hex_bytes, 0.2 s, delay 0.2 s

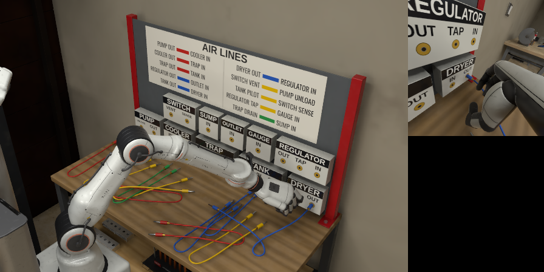R 318 1156 1343, 25 91 34, 94 -14 -30, 23, tips 24 35 155, 24 97 157, 9 62 105, -14 57 94, -31 56 84. Base. Camera 1251, 0 53 85, 100 0 0

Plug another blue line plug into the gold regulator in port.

8226317E38A8837653D5E800800800800800800800800800800800800800800800800800800
